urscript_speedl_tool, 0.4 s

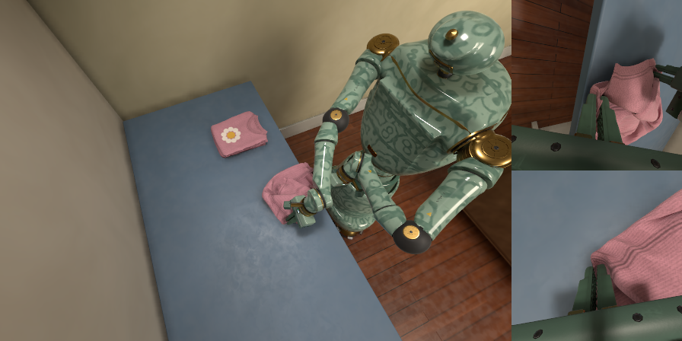R 116 953 262, -40 91 -12, -28 0 96, 4. L 253 933 371, -51 83 -22, -76 -56 -32, 5. Base. Camera 971, -2 89 46, 100 2 0

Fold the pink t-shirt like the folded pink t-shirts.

speedl(in_tool([0.020, 0.012, -0.061, 0.06, -0.04, 0.09]), a=5) # right
rq_move(241) # right
speedl(in_tool([0.000, 0.000, 0.000, 0.00, 0.00, 0.00]), a=5) # left
rq_move(255) # left
set_base([0.000, 0.000, 0.000])
